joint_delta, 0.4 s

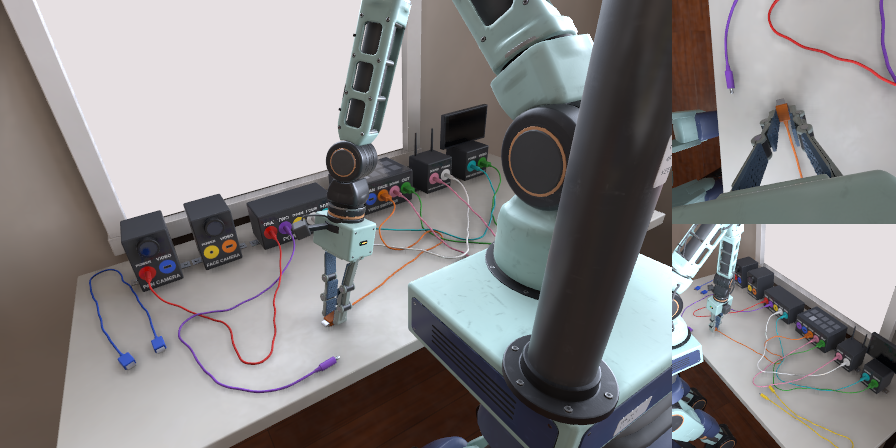R joints 6 39 28 138 -18 6 -70, 303 178 804, -6 25 -97, 97 25 0, 19. Torso joints 366. Base. Camera -208 390 1303, 79 -36 -50, -46 -88 -10

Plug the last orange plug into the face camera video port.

R556413589478569593548481
